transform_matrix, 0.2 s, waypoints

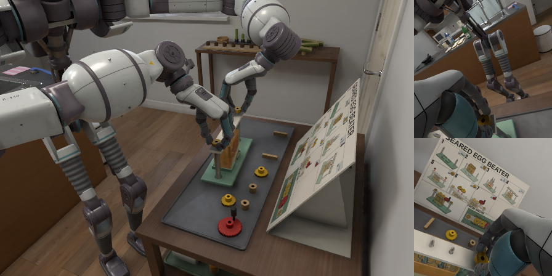R 636 101 154, 3 2 -100, 98 17 4, 17, tips 20 39 153, 34 78 154, 8 75 154. L 562 299 154, -3 -5 -100, 79 61 -6, 17, tips 22 -38 153, 34 -75 154, 9 -75 154. Base. Camera 1102 -403 605, -59 60 -54, 74 67 -6
right matrix: -0.171 0.985 0.034 0.636 0.985 0.170 0.023 0.101 0.016 0.037 -0.999 0.154; gripper: 0.017; thumb: 0.020 0.039 0.153; index: 0.034 0.078 0.154; middle: 0.008 0.075 0.154
left matrix: -0.609 0.793 -0.033 0.562 0.793 0.607 -0.052 0.299 -0.021 -0.058 -0.998 0.154; gripper: 0.017; thumb: 0.022 -0.038 0.153; index: 0.034 -0.075 0.154; middle: 0.009 -0.075 0.154
base: 0.000 0.000 0.000

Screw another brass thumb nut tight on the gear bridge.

right matrix: 0.086 0.995 0.051 0.637 0.996 -0.086 -0.004 0.104 0.001 0.051 -0.999 0.155; gripper: 0.003; thumb: 0.021 0.043 0.152; index: 0.033 0.076 0.154; middle: 0.008 0.074 0.153
left matrix: -0.382 0.923 -0.047 0.562 0.924 0.381 -0.019 0.299 0.000 -0.051 -0.999 0.155; gripper: 0.002; thumb: 0.022 -0.042 0.152; index: 0.033 -0.074 0.154; middle: 0.009 -0.072 0.153
